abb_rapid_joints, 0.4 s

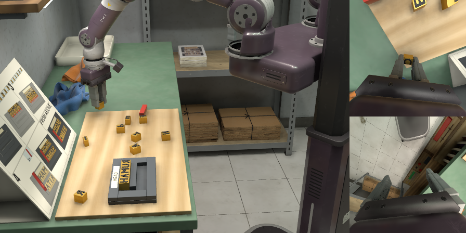R joints -15 8 30 121 0 21 15, 331 -115 200, 0 0 -100, 0 100 0, 94. L joints 23 63 15 62 1 40 -11, 525 388 64, 0 -1 -100, -23 97 -1, 24. Torso joints 799. Base. Camera -659 1137 675, 66 -61 -44, -69 -73 -2
T_ROB_R: MoveAbsJ [-15.2,8.2,29.7,120.8,0.0,21.4,15.2], vmax, fine, tool0;
T_ROB_R: g_MoveTo 94.0;
T_ROB_L: MoveAbsJ [23.3,63.0,14.7,62.3,0.5,40.1,-10.5], vmax, fine, tool0;
T_ROB_L: g_MoveTo 24.5;
Set_torso [798.7];
Set_base [0.0,0.0,0.0];

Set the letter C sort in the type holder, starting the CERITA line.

T_ROB_L: MoveAbsJ [31.1,48.0,22.7,79.4,0.5,30.3,10.1], vmax, fine, tool0;
T_ROB_L: g_MoveTo 10.5;
